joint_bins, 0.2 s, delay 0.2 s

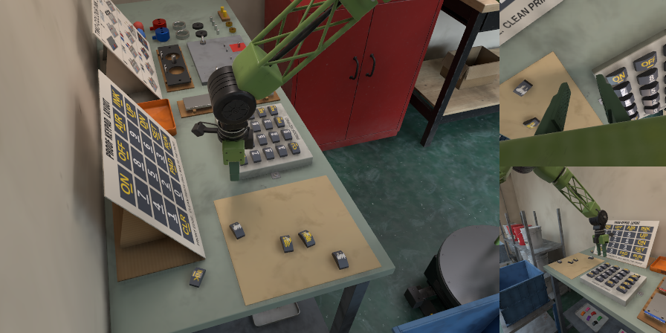R joints -1 55 78 -9 47 9, 1017 -13 919, 0 -12 -99, -4 -99 12, 46. Torso joints 708. Base. Camera 1039 676 1613, -6 -71 -70, -100 9 0

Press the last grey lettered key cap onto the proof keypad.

118 133 114 129 139 148 112 128 128 128 128
